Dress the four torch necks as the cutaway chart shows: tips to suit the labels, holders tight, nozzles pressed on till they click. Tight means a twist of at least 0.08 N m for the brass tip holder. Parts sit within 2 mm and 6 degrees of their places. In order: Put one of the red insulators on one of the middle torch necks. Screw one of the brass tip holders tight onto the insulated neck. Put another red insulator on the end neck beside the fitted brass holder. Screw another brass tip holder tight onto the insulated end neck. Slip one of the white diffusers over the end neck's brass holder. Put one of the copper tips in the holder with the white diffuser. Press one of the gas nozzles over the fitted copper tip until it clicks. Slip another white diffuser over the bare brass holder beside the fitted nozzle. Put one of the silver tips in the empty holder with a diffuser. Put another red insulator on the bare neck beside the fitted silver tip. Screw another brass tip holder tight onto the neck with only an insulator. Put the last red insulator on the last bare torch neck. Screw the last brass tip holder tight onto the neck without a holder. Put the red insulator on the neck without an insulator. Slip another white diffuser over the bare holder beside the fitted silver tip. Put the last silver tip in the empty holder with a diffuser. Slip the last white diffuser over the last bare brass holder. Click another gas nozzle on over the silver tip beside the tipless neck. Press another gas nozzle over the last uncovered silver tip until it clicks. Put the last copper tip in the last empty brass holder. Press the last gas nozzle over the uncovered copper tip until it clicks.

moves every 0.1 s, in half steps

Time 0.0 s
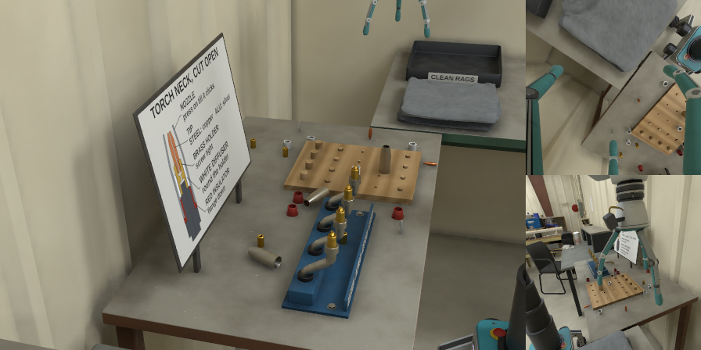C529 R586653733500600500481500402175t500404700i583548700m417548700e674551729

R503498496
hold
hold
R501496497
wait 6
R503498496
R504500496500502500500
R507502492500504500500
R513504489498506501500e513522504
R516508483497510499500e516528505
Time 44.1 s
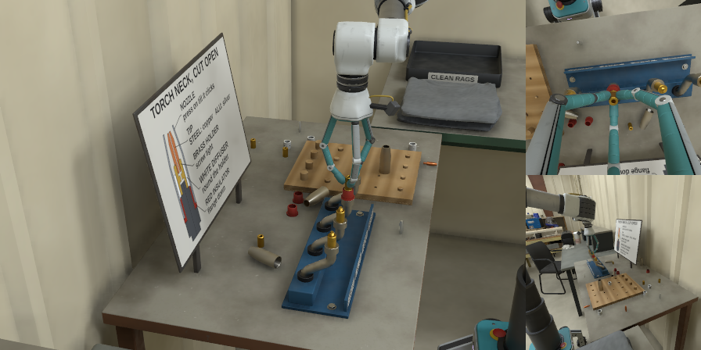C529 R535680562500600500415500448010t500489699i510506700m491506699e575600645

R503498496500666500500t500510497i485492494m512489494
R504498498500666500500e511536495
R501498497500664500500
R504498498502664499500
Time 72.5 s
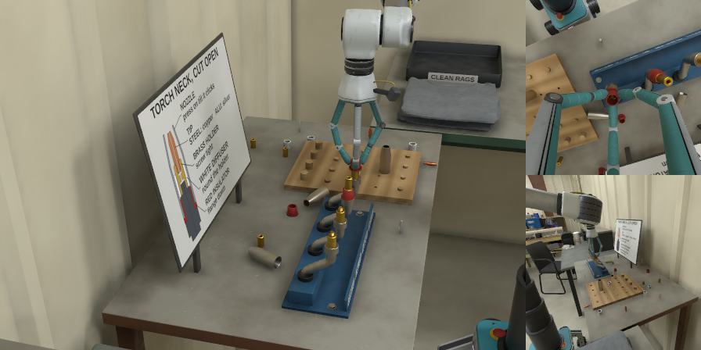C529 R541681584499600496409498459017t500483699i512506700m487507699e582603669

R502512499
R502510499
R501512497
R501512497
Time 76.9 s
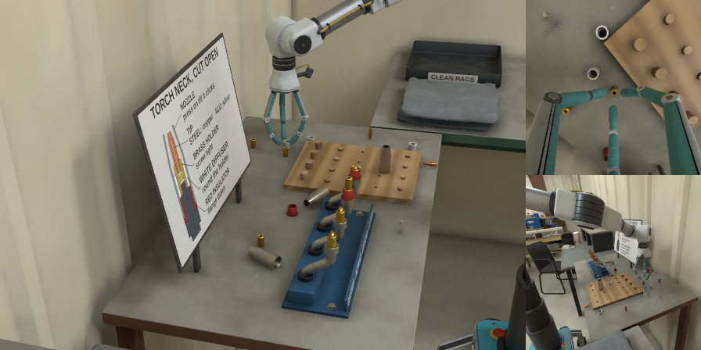C529 R504709673500600500508500400027t500480700i517510700m483510699e591604686

hold
R503516496
R504534496t500502500i498499500m501499500
R504546496t500505498i494497498m505497498
R503544496t500502500i498499500m501499500
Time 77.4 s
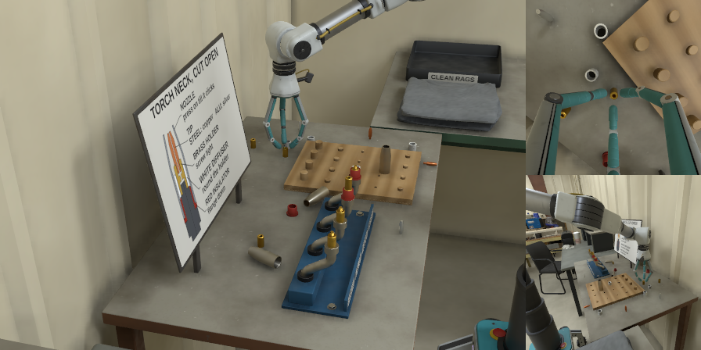C529 R504713672500600500508500400022t500482699i515509699m485509699e590606683

R504530498
R504516498500500500500i502501501
R504504498
Rt500503500i498499500m502499500
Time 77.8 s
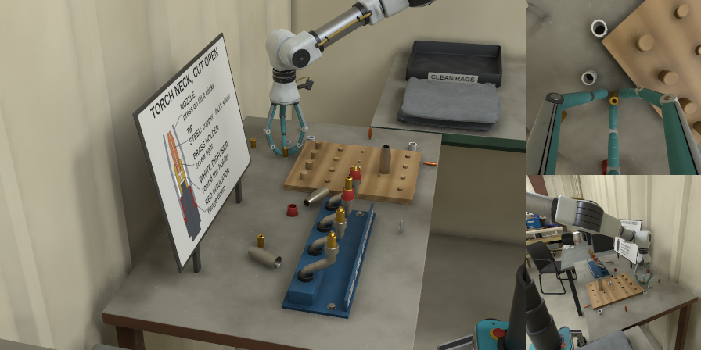C529 R504717672500600500508500400022t500482700i515509699m485508699e590609681

Rt500506500i496498500m504498500
Rt500506500i496497500
Rt500506500i496497500m504498500
Rt500502500i495497500m504498501
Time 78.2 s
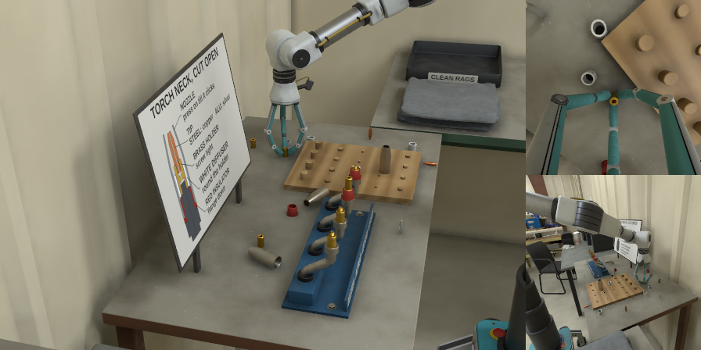C529 R505718672500600500508500400013t500489700i512507700m488507699e590609681

Rt500502499i498499499m501500500
Rt500506497i493496497m506497497
Rt500511496i488493495m511494495
R503494496t500512496i485491494m514492494
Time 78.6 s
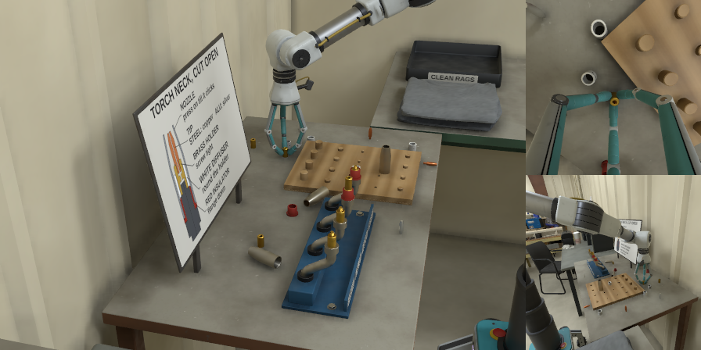C529 R505718672500600500508500400010t500490699i511506700m489507699e590609681

R503484496
R503468496t500510497
R502452499e500472518
R502444499
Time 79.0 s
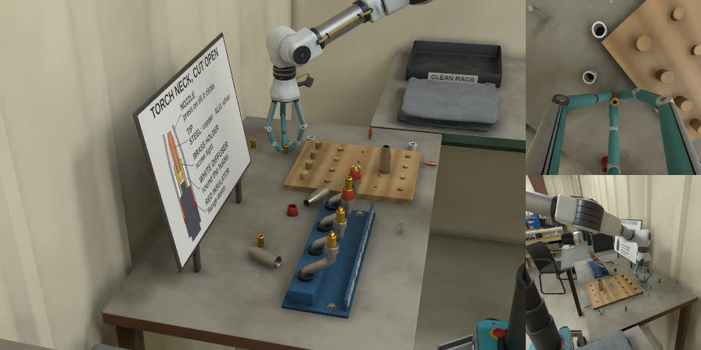C529 R505714672500600500508500400010t500491699i511506700m489506699e590607683

R502454499
hold
hold
hold
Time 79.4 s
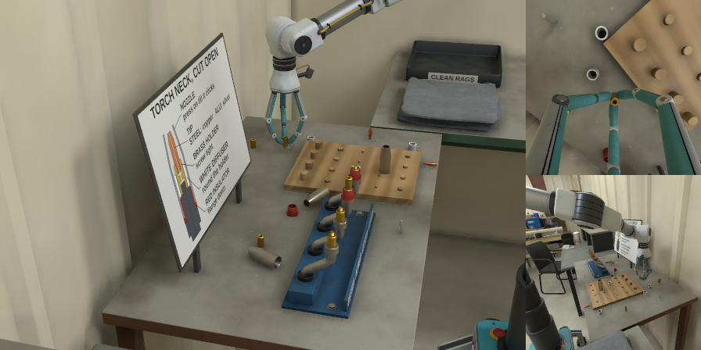C529 R505709672500600500508500400010t500491699i511506700m489506699e591604686

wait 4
R503496496
hold
Ri485492493
hold
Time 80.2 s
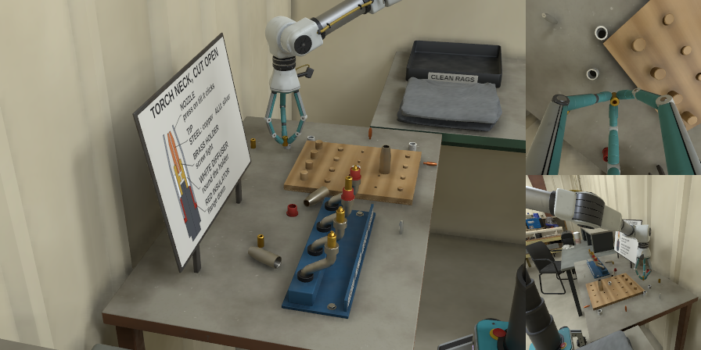C529 R505709672500600500508500400010t500491699i510506699m489506699e591604686

hold
R512480479500482500500
R519462457500462500500
R532446426502438499500
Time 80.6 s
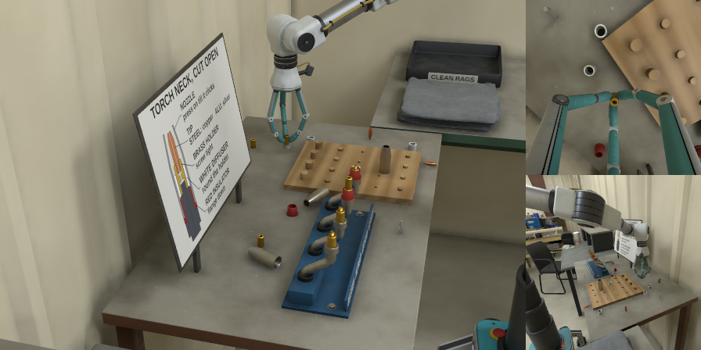C529 R506706669500600500519500402010t500491699i510506699m489506699e591602687

R543438402502420499500
R550434385502408499500e501462520
R555434378502402499500e495462512
R558436375501400497500e490462503
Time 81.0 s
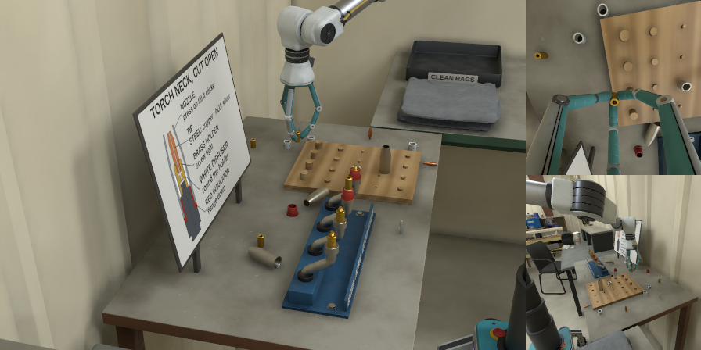C529 R513696652500600501563501422010t500491699i510506699m489506699e592597691

R559438372501398497500t500509497i486492495m515493494e485466492
R559438372500398496500
R560436369502398495500
R559436372502398495500
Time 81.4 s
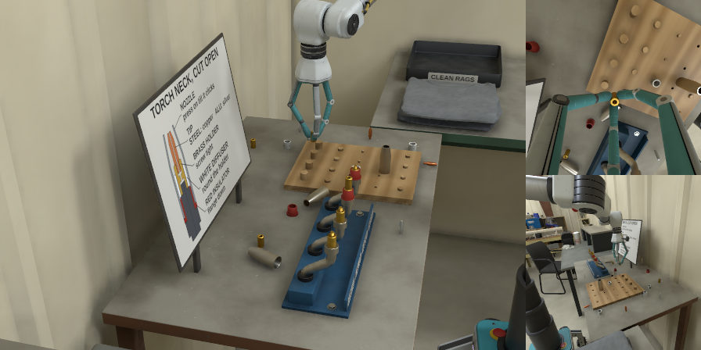C529 R522687632500600502595500468010t500491699i511506699m490507699e589591689

R558438370500398496500i484492494
R555444369500398496500e465466453
R554450368500400496500
R552460362500400496500
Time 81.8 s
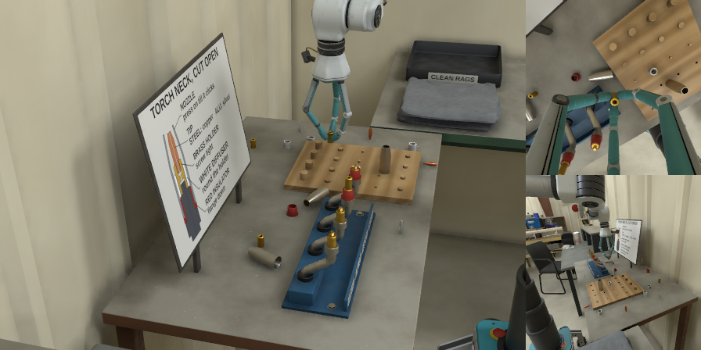C529 R531679612501600503597498522010t500491699i510506699m490507699e584586682

R548470360500400496500
R543480362500404496500
R541490372500412496500
R538502398500436496500
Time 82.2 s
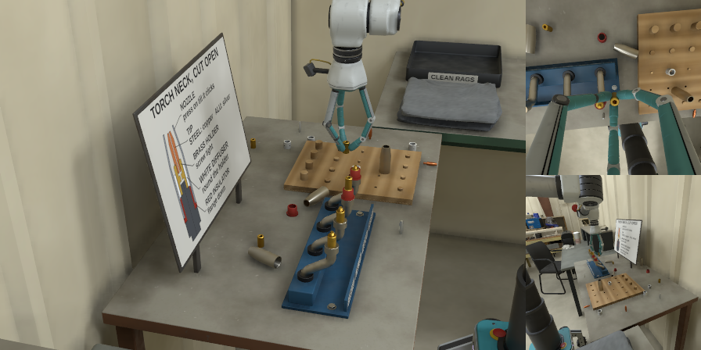C529 R537676591502600504574496567010t500491699i510506699m490507699e578585669

R536508424499460498500
R527508455
hold
hold
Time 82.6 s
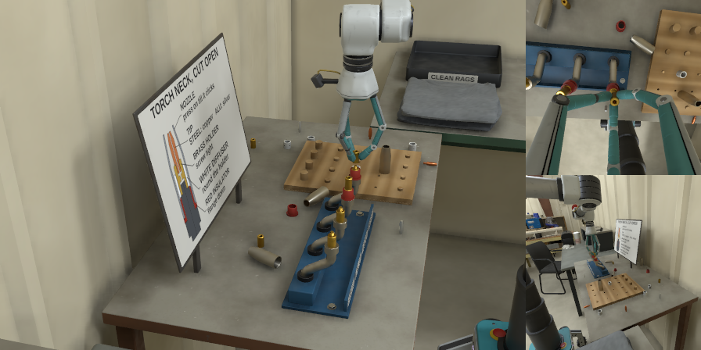C529 R541677584502600504565496576010t500491699i510506699m490507699e576586663

R503500496500498500500
hold
hold
hold
hold
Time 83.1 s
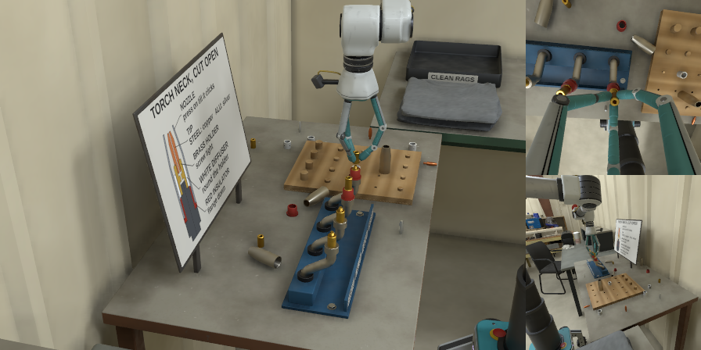C529 R541677584502600504565496576010t500491699i510506699m490507699e576586663

Ri484493494m514491494
hold
R501498497
Rt500507498i487493495m512494495
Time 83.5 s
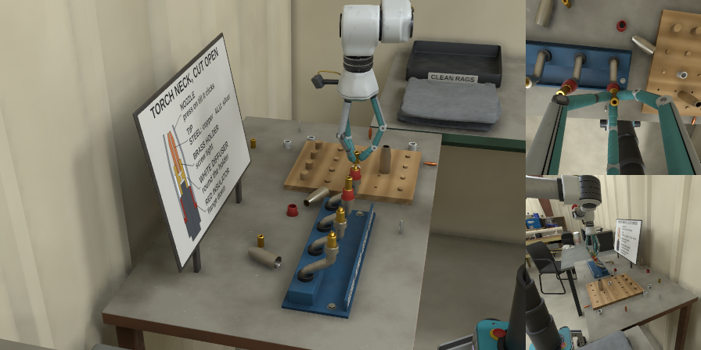C529 R541677584502600504565496576010t500491699i510507699m489506699e576586663

Rt500505498i489494495m511495496
hold
Ri489495496
hold
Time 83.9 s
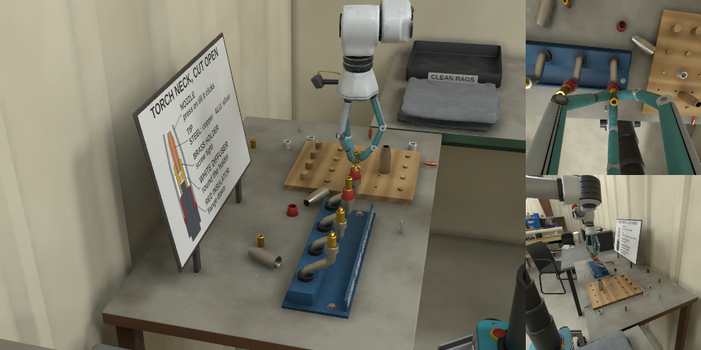C529 R541677584502600504565496576010t500490699i510506699m489506699e576586663

hold
R502500499498500501500
R503502501496500500500
R501506502494500501500
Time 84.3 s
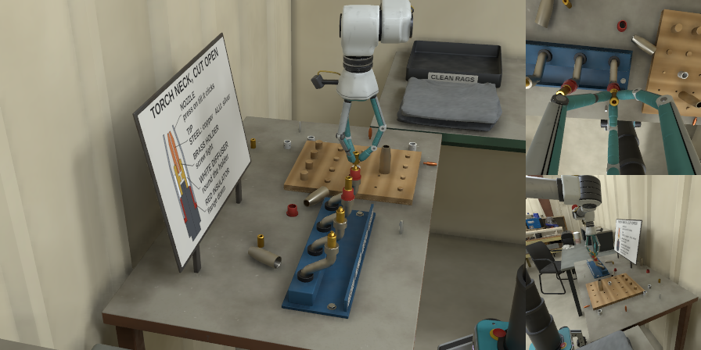C529 R541678584502600503565497576010t500490699i510506699m489506699e576586663

R503506501
R502506499
R501506497
R501506497
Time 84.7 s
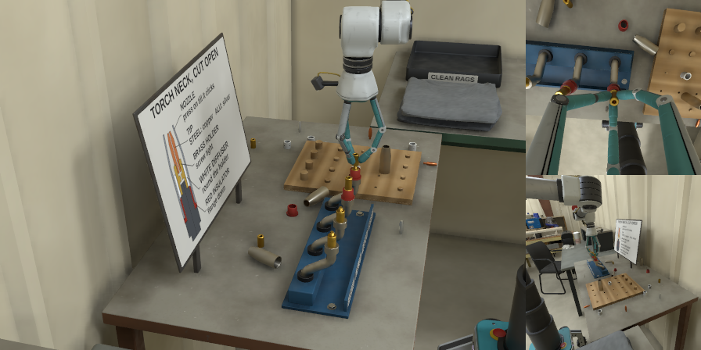C529 R541679584501600501565498576010t500490699i510506699m489506699e577587665

R501508497
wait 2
R501500497
hold
Ri490494496m512495496
Rt500507498i488493495m513495495
Rt500508498i487492495m514494494
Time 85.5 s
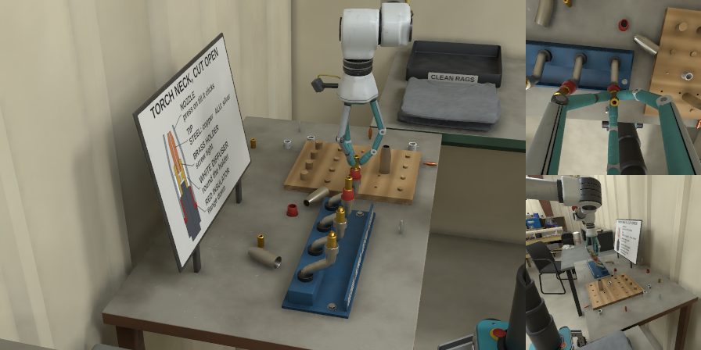C529 R541680584501600501565498576010t500490699i510507699m489506699e577588665

R502500499500528500500t500509498i485491494m516493494e500498500
R502500499500574500500
R501500502500620500500
R501500502500646500500t500507498i487494495m513493495
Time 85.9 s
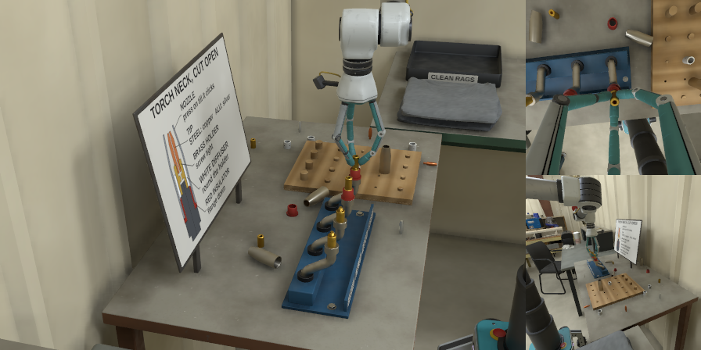C529 R541680584502600501584498554010t500491700i511505699m490508699e577589665

R502500504500658500500t500508497i485494494m513491494
R504500503502662499500t500509497i484494494m513490494e508524512
R504500503502664499500i483494494
R504500500502666499500i484494494
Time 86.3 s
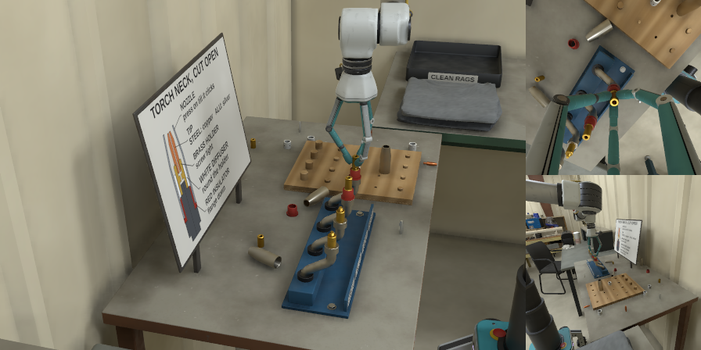C529 R541680584502600499596498471009t500491700i510506699m490506699e578593667

R504500500500666500500
R506500499500666500500e510526511
R506500499500666500500
R505500497500664500500
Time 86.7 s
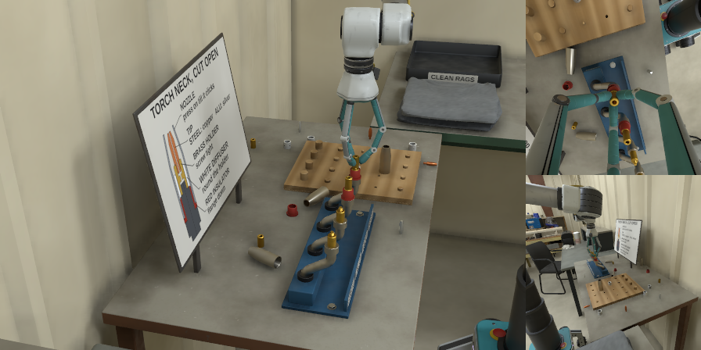C529 R541680585500600498537498407009t500491700i510506699m490506699e580597668

R507500496500664500500
R506500495500664500500
R506500495500666500500
R504500494500666500500e512540492
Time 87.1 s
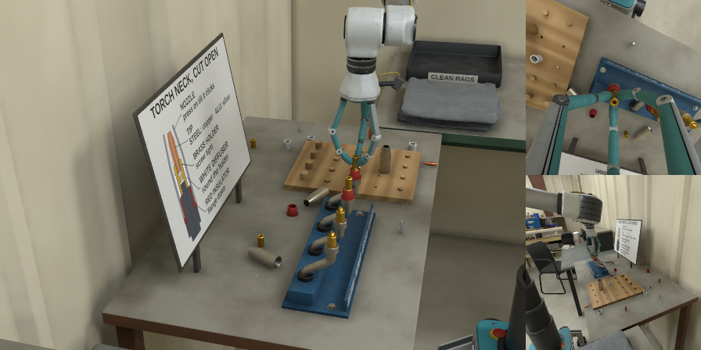C529 R541680584499600499451498413009t500491700i510506699m489506699e582603668

R504500494500666500500
R503500492500666500500
R501500493500664500500
R501500493500664500500e512544483
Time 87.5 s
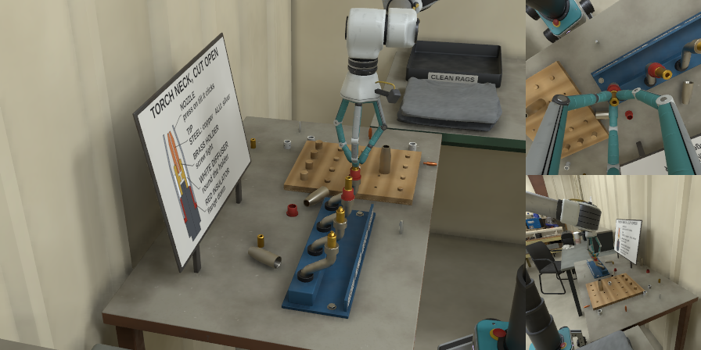C529 R542680584498600500401498483009t500491700i510506699m489506699e583610666

R501500493500664500500
R499500494501666502500
R499500494501666502500e515546477
R497500495501666502500
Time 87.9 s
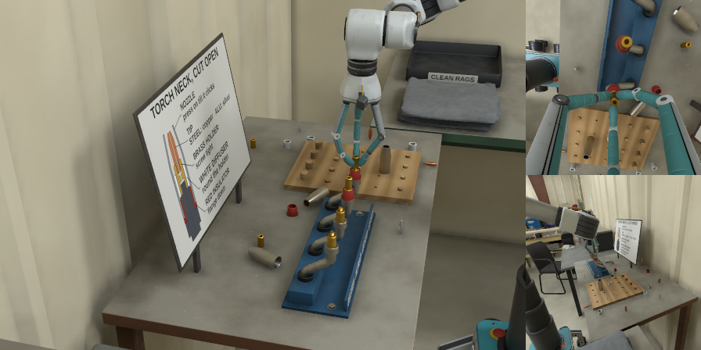C529 R542680584499600501425498566009t500491700i510506699m489506699e586617663

R498500496500642500500t500504498i492497497m507496497
R498500496500602500500t500499500i500500501m500500501
R499500498500534500500i501500500m499500500
R502500499500456500500t500498500i501501500m499500500
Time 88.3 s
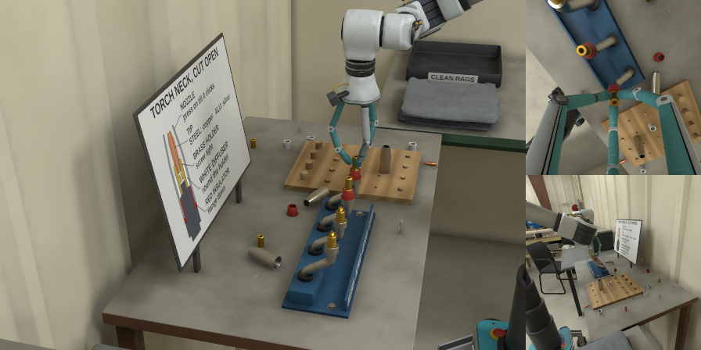C529 R541680583500600502477499597013t500490700i511507700m488508700e588623660

R502498499500396500500t500498500i501501499m499500499e486462521
R502496499500360500500t500497500i502501500m498501500
R502496499500346500500t500497500i503501500m497502500
R502496499499340498500t500496500i502501500m498501500
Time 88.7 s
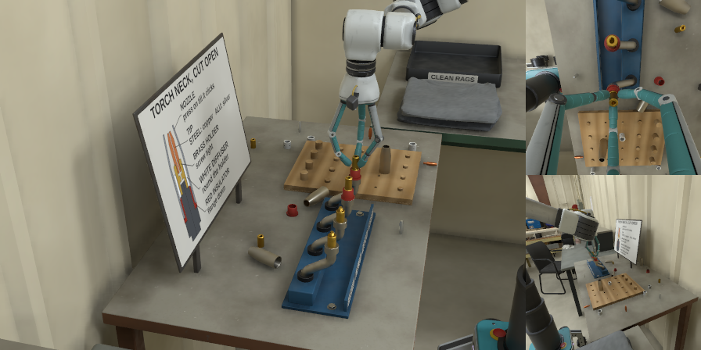C529 R541680584499600501424498565018t500486699i513508699m485508699e585617663

R502496499499340498500m500501500e485450523
R503496501499338498500m501499500
R503496501499338498500
R502496499499338498500
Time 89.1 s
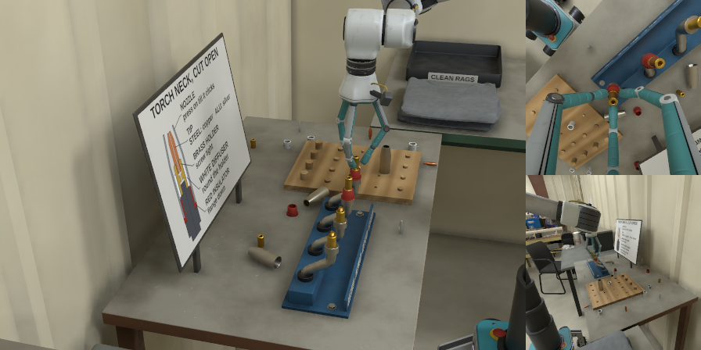C529 R541680584499600500401499484021t500483700i514509699m485508699e583609666

R502496499499338498500e487456509
R501496497500338500500
R502498499502338499500
R502498499502338499500
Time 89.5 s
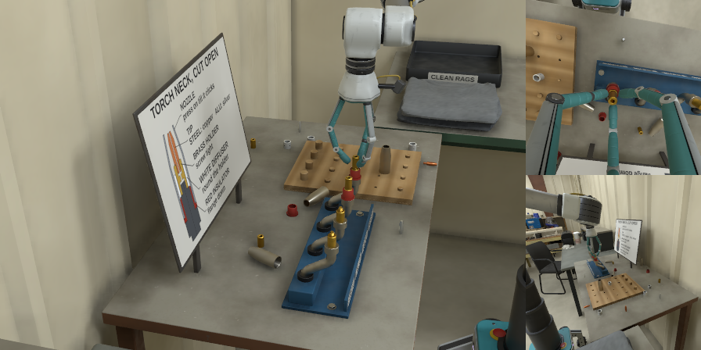C529 R541680584500600500449500414021t500483700i514509699m485508699e581603667

R502498499502340499500e489462501
R501498497500340500500
R501496497500338500500
R503498496500338500500
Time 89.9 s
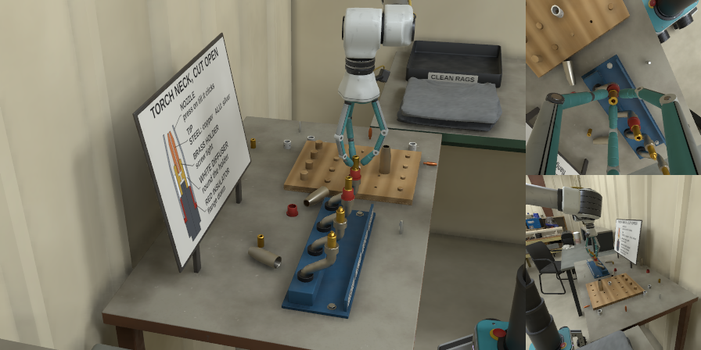C529 R541680584500600500533500406021t500483700i514509699m485508699e579597667

R501498497500338500500
R503498496500338500500e492470497
R502498499500338500500
R502498499500338500500
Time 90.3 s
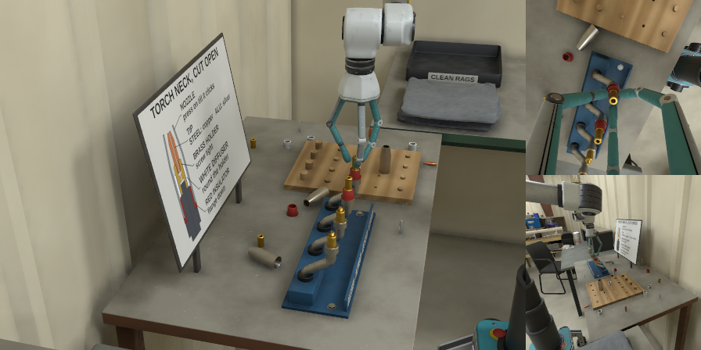C529 R541680584500600500594500465021t500483700i514509699m485508699e578593667

R504498498500338500500
R501498497500338500500e495470498
R501498497500338500500t500505500i497498500m504498500
R501498497500338500500
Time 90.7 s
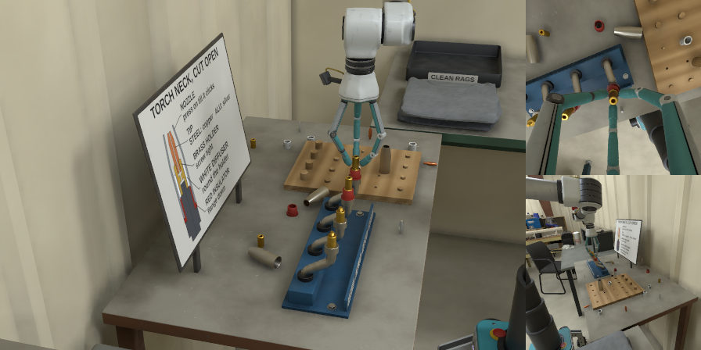C529 R541680584500600500587500550018t500485700i514508699m486507699e577588666

R501498497500364500500t500505500i497498500m504498500
R502498499500412500500t500501500i496498500m504498500
R502498499500456500500i501500500m500501500
Rt500505498i496497498m505498498
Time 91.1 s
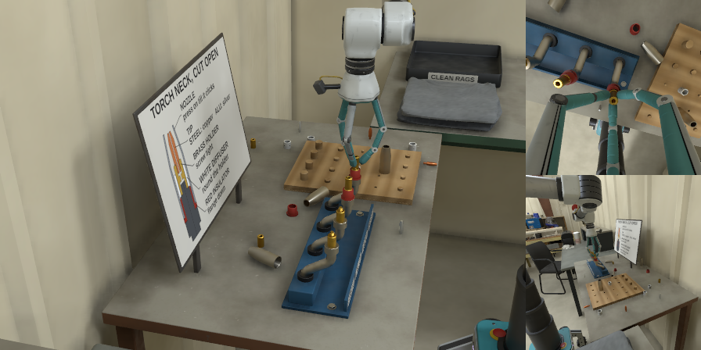C529 R541680584500600500545500589013t500487700i511507700m489505700e577586666

Rt500510497i491494496m510495496
Rt500512496i487492495m514493495
hold
R504498498500526500500t500507497i492495497m509496496
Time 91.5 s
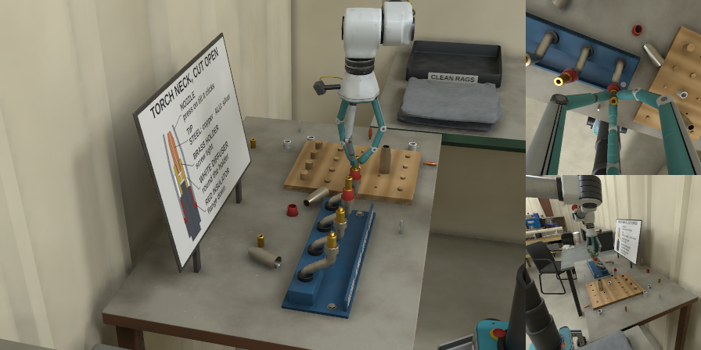C529 R541680584500600500543500590010t500489699i510506699m490505699e577586666

R504498498500574500500i492496497
R504498498500618500500e503512505
R502498499500646500500m508495497
R502498499500658500500
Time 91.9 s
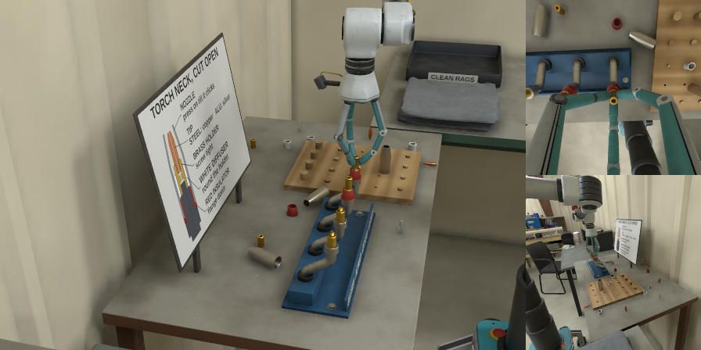C529 R541680584500600500581500559010t500489699i511506699m491506698e577588667

R502498499502664499500t500509498i489496497m509494497
R504498498502666499500t500510497i488495496m510493496
R503498496502666499500t500511496i487495495m512492495
R503498496500666500500e507528501
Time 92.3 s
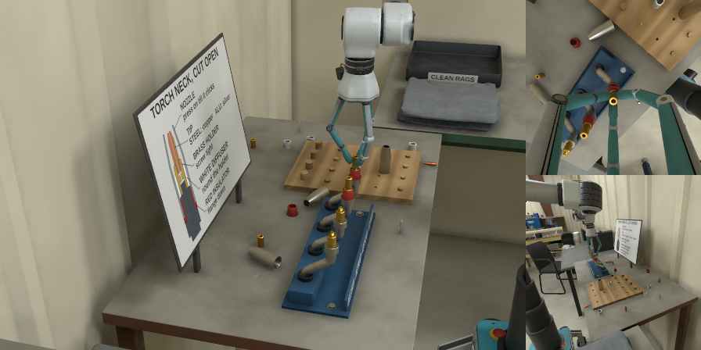C529 R541680584500600500597500475010t500489699i510506699m490505699e578592667

R503498496501664502500
R503498496500664500500i487494495
R503498496500664500500e506528499
R503498496500666500500
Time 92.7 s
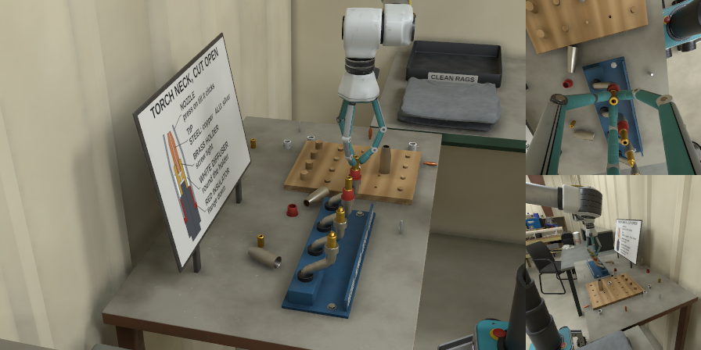C529 R541680584500600500541500409010t500489699i510506699m490505699e580597667

R503498496500666500500
R503498496500666500500
R503498496500666500500e510536497
R503498496500666500500
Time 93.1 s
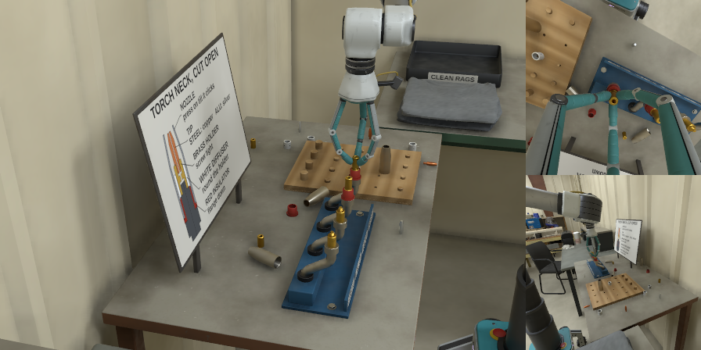C529 R541680584500600500455500411010t500490699i510506699m490505699e581603667

R503498496500666500500
R501498497500666500500
R501498497500664500500e513538494
R501500497500664500500
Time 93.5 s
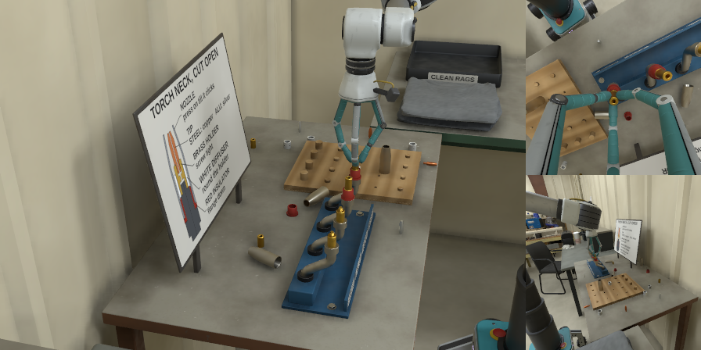C529 R541680584500600500402500480009t500490699i510506699m490505699e583609666

R501498497500664500500
R501498497500666500500
R501500497500666500500t500509497i487495495m513491494e518546487
R501498497502644499500t500505499i493498498m507496498
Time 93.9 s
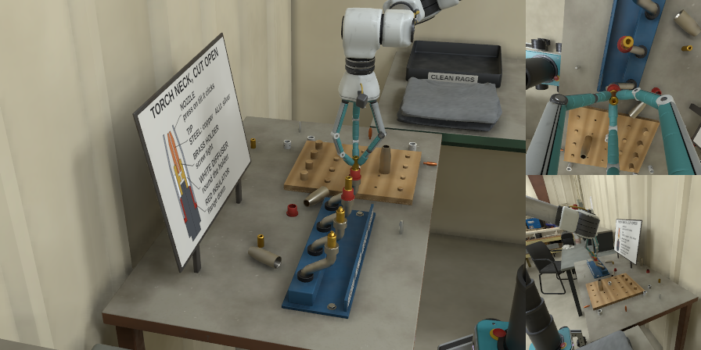C529 R541680584500600500423500563009t500490699i510506699m490505699e585616664

R502498499502604499500t500499500i500499500m500500501
R502498499500534500500i501500500m499501500
R502500499501454502500t500499500i501501500
R502500499501392502500t500498499i501501499m498501499
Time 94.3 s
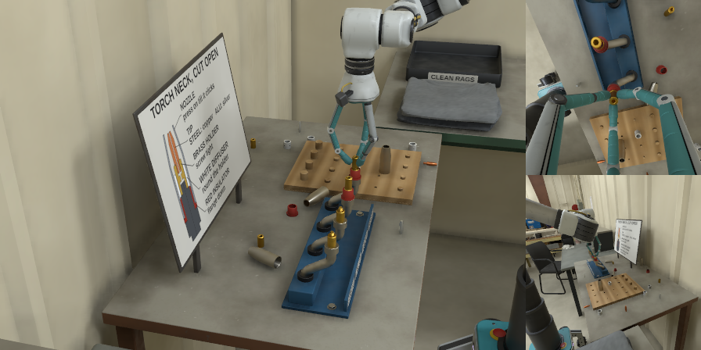C529 R541680584500600500447500585013t500488699i512507699m488507699e587619663

R501498497501356502500t500498500i501501500e481452516
R501498497500342500500
R502498499500338500500t500499500
R504498498500336500500t500498500i501501500m499501500
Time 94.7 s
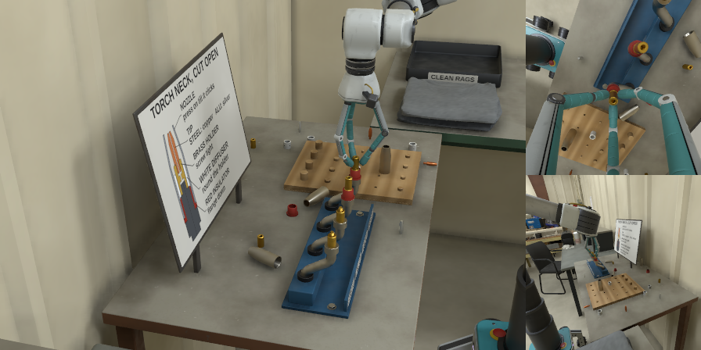C529 R541680584500600500402500521017t500486699i513508699m487507699e584612665

R502498499500336500500
R503498496500336500500m499501501e486456507
R501498497502334499500t500499501
R501498497502334499500i501500500
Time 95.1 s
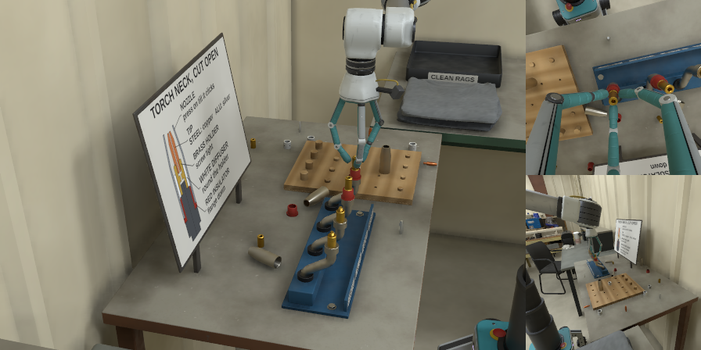C529 R541680584499600500422500438020t500484699i514508699m485509700e582605667

R501498497500334500500
R504498498499336498500
R502498499500336500500e490462503
R502498499500336500500
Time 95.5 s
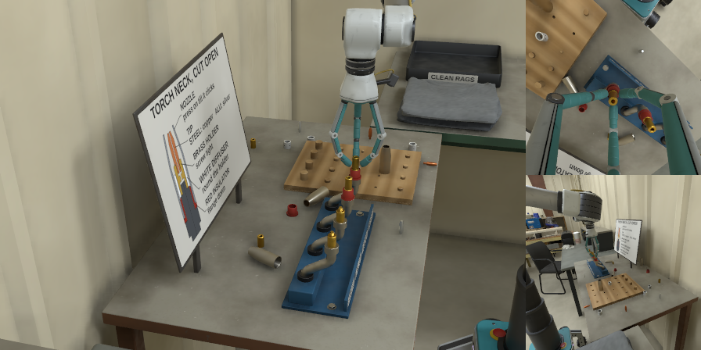C529 R541680584500600500500500400021t500483700i515508699m485509700e580600667

R501498497500334500500
R503498496500334500500
R501498497500334500500
R501498497500334500500e492468497
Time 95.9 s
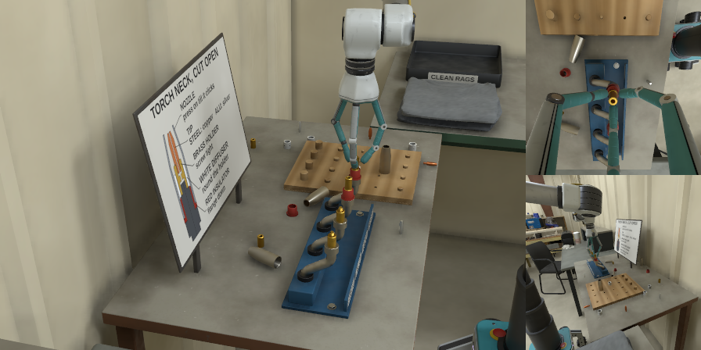C529 R541680584500600500578500437021t500483700i515508699m485509700e579594667

R501496497500334500500
R503496496500336500500t500506500i496498500m505497500
R503498496500336500500
R502498499500362500500t500506500i496498500m505497500
